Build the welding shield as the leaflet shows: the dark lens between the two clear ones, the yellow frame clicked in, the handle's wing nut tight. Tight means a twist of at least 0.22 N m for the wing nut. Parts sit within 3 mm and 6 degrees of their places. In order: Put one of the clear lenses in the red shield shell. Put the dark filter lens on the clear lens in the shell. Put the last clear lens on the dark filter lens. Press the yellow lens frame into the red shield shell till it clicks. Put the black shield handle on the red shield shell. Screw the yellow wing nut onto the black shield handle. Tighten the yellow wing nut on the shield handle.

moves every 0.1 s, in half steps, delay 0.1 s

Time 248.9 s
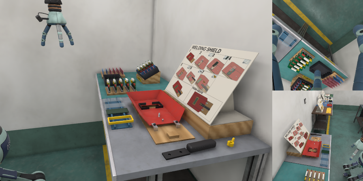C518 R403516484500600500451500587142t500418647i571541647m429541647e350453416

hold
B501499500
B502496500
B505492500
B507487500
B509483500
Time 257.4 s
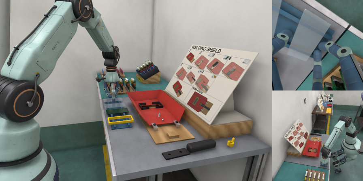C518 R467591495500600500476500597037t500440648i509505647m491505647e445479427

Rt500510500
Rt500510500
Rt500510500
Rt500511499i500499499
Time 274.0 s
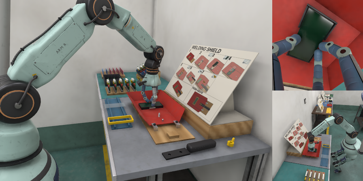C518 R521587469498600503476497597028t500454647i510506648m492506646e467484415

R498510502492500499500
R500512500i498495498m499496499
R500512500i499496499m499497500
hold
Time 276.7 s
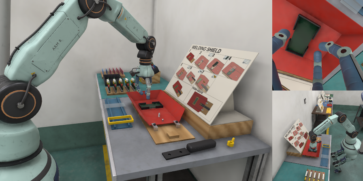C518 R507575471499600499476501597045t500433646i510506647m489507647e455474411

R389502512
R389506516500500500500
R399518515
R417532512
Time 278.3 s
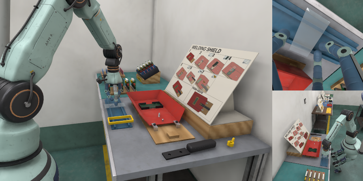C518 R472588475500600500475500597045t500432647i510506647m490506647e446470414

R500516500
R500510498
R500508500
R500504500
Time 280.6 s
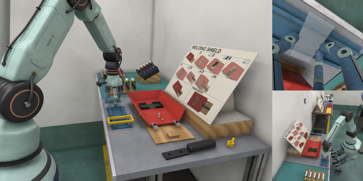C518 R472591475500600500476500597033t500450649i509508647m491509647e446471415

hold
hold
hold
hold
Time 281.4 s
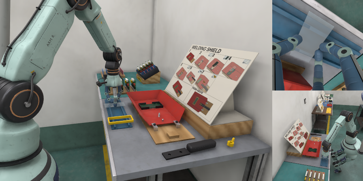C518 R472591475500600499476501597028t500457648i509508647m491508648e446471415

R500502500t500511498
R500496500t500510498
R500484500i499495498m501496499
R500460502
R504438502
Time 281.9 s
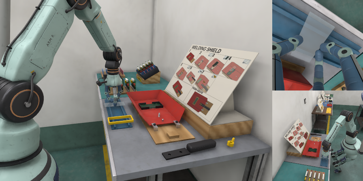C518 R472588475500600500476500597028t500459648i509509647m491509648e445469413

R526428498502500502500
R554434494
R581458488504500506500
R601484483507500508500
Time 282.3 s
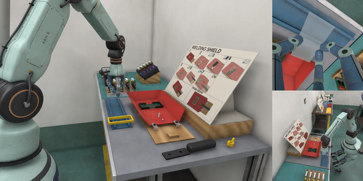C518 R480574474499600502476498597028t500459648i510509647m492509648e446467408

R611496482508500505500
R609502484508500505500
R611508484508500505500
R605516487506500506500
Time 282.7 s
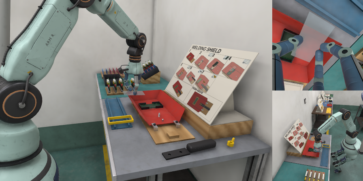C518 R504573471493599508476491597028t500459648i510509647m492509648e458473409

R576528491
R542538495502500500500
R516534497
R504526498
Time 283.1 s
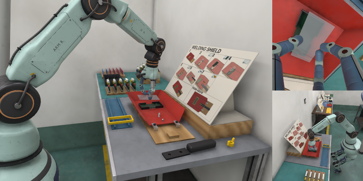C518 R519579469490599510476488596028t500459648i510509647m492509648e466480411

R502518500
R502512500
hold
R498502500
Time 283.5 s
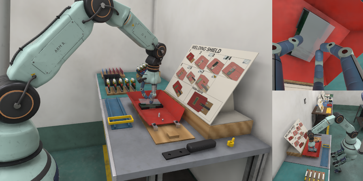C518 R519583469491599510476488596028t500459648i509509647m492509648e466481412

hold
hold
R506504496500500496500
R508508493497500492500
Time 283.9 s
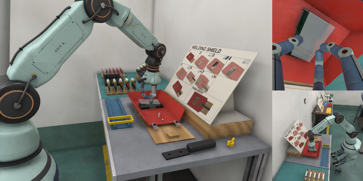C518 R519583469491599510476488596028t500459648i509509647m492509648e466481411

R506508496
R502508498
R502506498
R502506500
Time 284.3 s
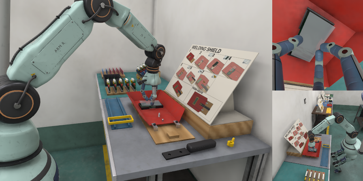C518 R520585468494599509476490597029t500458648i509509647m492509648e466481412

R502504500
R504502500500502498500
R504502500500502496500
R504502502502500496500
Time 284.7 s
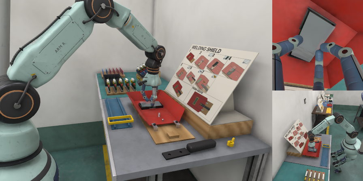C518 R521586468495599509477490597029t500459648i510509647m492509648e466481412

R502504500502500494500
R502504498501500492500
R502500498502500494500
R502500498
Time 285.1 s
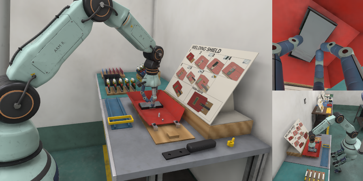C518 R521587468500599510476490597029t500459648i510509647m493509648e465480411

R502500498498500498500
R502502500494500496500
R500504502492500497500
R500504502490500497500
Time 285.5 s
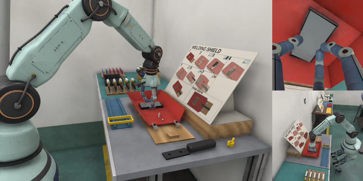C518 R521587467501600508476493597029t500459648i510509647m493509648e465480412

R502504502488500497500
R502506502490500497500
R502508502494500498500
R502508502496500498500
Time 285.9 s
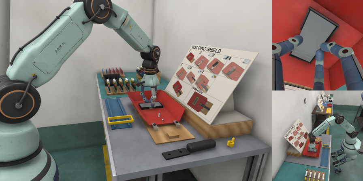C518 R521588468503600500476500597029t500459648i511509647m493509647e465482415

R500506500t500510498i498496499
hold
R502506500m499497500
Ri499496499
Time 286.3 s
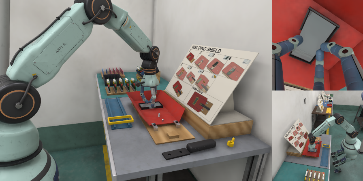C518 R521588468504600499476502597029t500459648i511510647m493510647e465482415

Rt500492500i501497499m495497500
Ri501498499
Rt500491500
Rt500491500m495497500
Rt500491500
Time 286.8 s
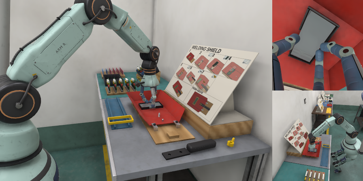C518 R521588468504600499476502597034t500450648i511509646m493509646e465483415

Rt500491500i501499501
Rt500491499m494498501
Rt500492499m493498502
Rt500493499m493499502
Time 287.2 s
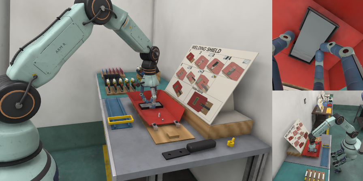C518 R521588468504600499476502597041t500439647i510508646m493509646e465483415

hold
Rt500497500m493498502
Rt500498500m494498502
Rt500498500
R502504500t500498500i501500500m490494502
R502504504m489494503
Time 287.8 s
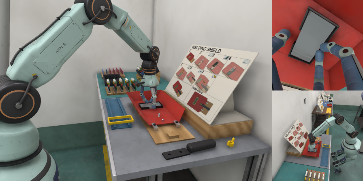C518 R521588468504600499476502597045t500433647i510509646m493509646e465483415

R500502506
R500496504m488494503
R502486502m487495503
R500466498m487496503
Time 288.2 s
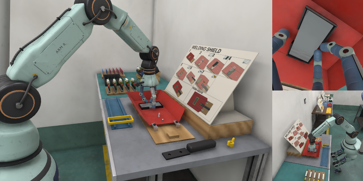C518 R520588469504600499476502597045t500432647i511509646m491505646e465482415

R493448492500500502500m488498503
R472444474m498500501
R451448453500500502500m507504499
R435468436t500501500m510503498
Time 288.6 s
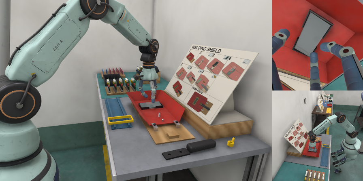C518 R516577465503600499476501597052t500432647i511509646m479503649e458474408

R429488427m509502497
R429498427500500504500
R429502429t500501500
R427504429
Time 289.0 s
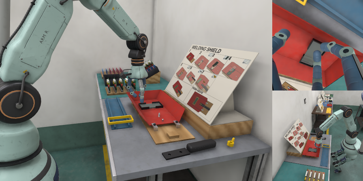C518 R501574450502600500476500597046t500433647i511509646m489506647e447463396

R427508429498498502500
R438522440
R453534451498500504500
R472536472
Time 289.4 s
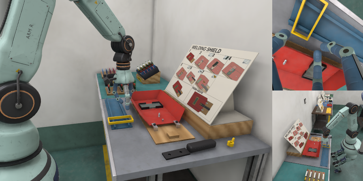C518 R486578435501600500475500597045t500434647i511509646m490506646e439458388

R487532487500500502500
R498524496
R500516498
R500510500
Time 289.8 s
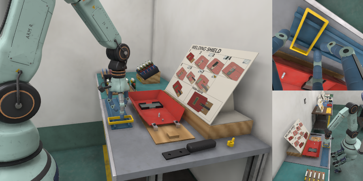C518 R483584432500600500476500597045t500434647i511509646m490506646e441459390

R500506500
hold
hold
hold
R500510500t500499500
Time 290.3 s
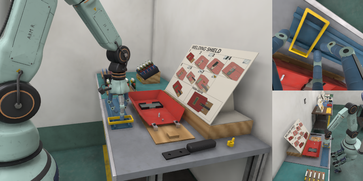C518 R483585432500600500476500597045t500434647i511509646m490506646e441459390

R500520500
R502522498
R502518498
R500512500
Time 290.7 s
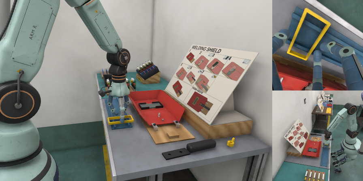C518 R484589432500600500476500597046t500433647i511509646m490506646e444461392

R500510500
R500508498
R500506498
hold
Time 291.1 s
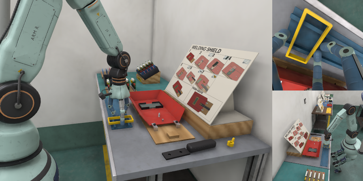C518 R484591432500600500476500597046t500433647i511509646m490506646e444461393

hold
hold
Rt500512501i498496500m502499500
hold
Rt500512501
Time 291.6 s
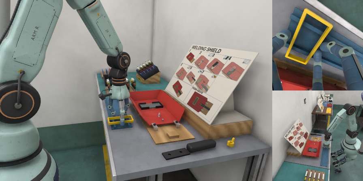C518 R484591432500600500476500597039t500441648i510506646m490506647e445461393

Rt500512500
Rt500513500i497498500m502498500
Ri498497500m502496499
Ri499495500m503494499
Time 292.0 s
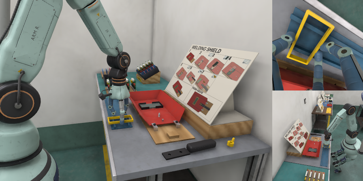C518 R484591432500600500476500597037t500445648i509508648m491508648e444461393

Ri498492499m503492497
Ri497492498m504491497
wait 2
R500494500
R500484500
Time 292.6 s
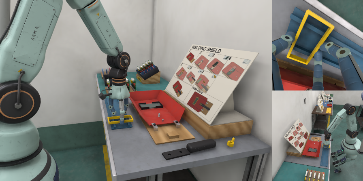C518 R484591432500600500476500597036t500444648i509507648m491507648e444461393

R500466502
R502450504
R517432517
R539424535502500502500
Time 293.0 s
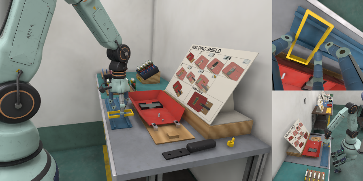C518 R485580434500600500475500597036t500444648i509507648m491506648e439458389

R554442550504500504500
R564466562506500506500
R571484571506500506500
R573496575506500506500
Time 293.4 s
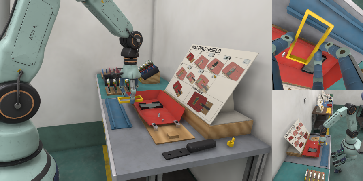C518 R498571447496600504476495597036t500444648i509507648m491506648e446462394

R571504575508500505500
R569510573508500505500
R565522568508500503500
R554534556506500502500
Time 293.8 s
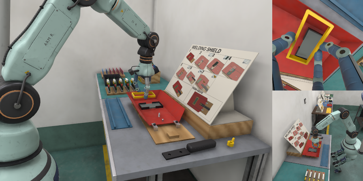C518 R513573463492599509476490596036t500444648i509507648m491506648e459473406

R537540540
R517542521
R507534508
R502524502
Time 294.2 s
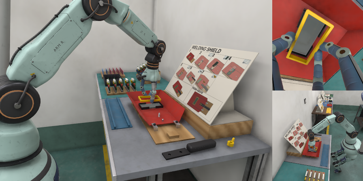C518 R519581469491599510476488596036t500444648i509507648m491506648e466480411

R502514502
R500508502
R500504500
hold
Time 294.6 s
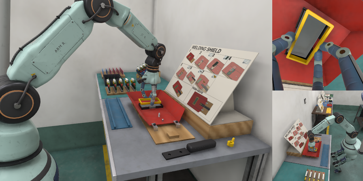C518 R519583469492599510476488596036t500444648i509507648m491506648e466481412

hold
hold
R506502500502500506500
R512506499505498510500
R510508499
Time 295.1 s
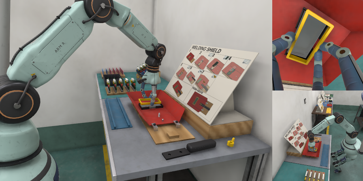C518 R520584469489599511476486596036t500444648i509507648m491506648e468483412

R506506500
R500506500
R500508500
R502506500
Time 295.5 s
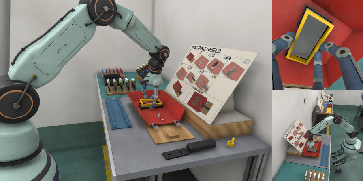C518 R521585469487598512476485596036t500444648i509507648m491506648e469484412

R504502502
R504502502500500498500
R504502502502500496500
R504502502502500494500
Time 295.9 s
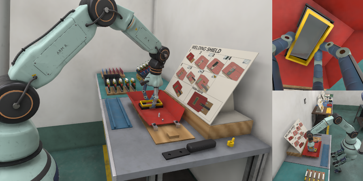C518 R521586469488599512476485596036t500444648i510507649m492506648e469484412

R504504500502500494500
R504504500502500494500
R504502498502500496500
R504504498498500496500
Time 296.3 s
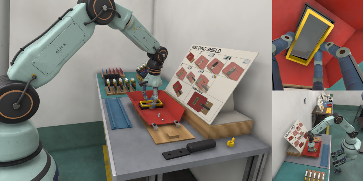C518 R521586469492599513476485596035t500444648i510507649m492506647e468482412

R504506498496498498500
R504506500492498499500
R504506502490500497500
R502508502488500495500
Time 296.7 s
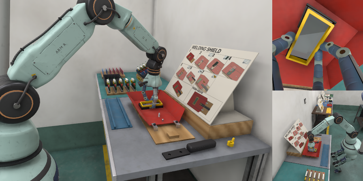C518 R521587469494599508476490597035t500444648i510507649m493507647e468484413

R500510502490498497500
R502512502494498498500i497494498
R502512502i497495498m499497500
R500516500i498497498
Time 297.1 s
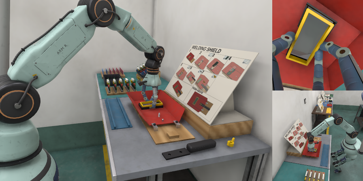C518 R521587469496600503476496597034t500444648i510506649m495506646e467485415

R500518500m498498501
Ri499496498m498495500
hold
hold
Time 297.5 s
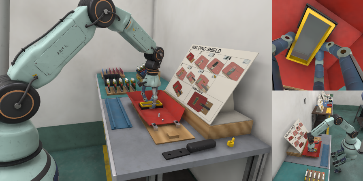C518 R521589469496600502476497597035t500445648i510507648m496508646e468485415

R500508500500500502500
R498504500498500504500
R496504500
R496504500500498504500
R498506500
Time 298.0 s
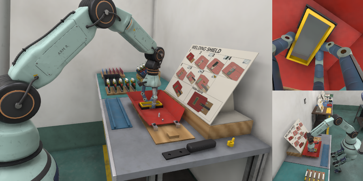C518 R521589469494600501475497597035t500445648i510507648m494508647e468486416

R498508500500500504500
R498510500
hold
R498510500
hold
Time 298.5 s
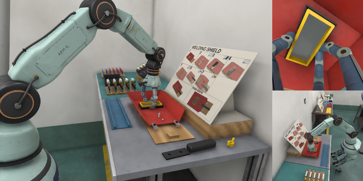C518 R521589469493600501475497597035t500445648i509507648m495507646e469486416

hold
R498504500
R500500500
R500498498
R498496498
hold
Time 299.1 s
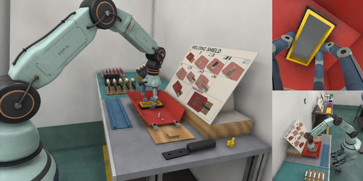C518 R521588469493600501475497597035t500445648i509508648m494508647e468486416

hold
Rt500489499i503502500m497502500
hold
R500498500m497502500
Rt500491498i503501500m497502500
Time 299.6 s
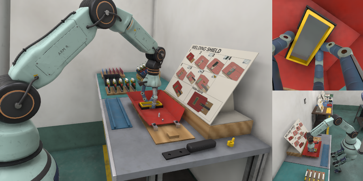C518 R520588469493600501475497597044t500436647i511509648m492509647e468486416

Rt500495499i501499500m496501500
R500500500t500496500i500499500
Ri499499500m495500501
Rt500499501m495499501
